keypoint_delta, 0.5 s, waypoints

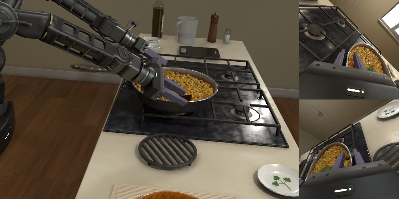R 133 501 1057, 81 54 24, 3 37 -93, 33. L 78 501 1376, 84 53 5, 28 -37 -88, 33. Camera 624, 2 44 90, 100 -6 0

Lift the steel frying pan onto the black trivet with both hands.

R502524510500500500501500500 L506525491499499501499499501
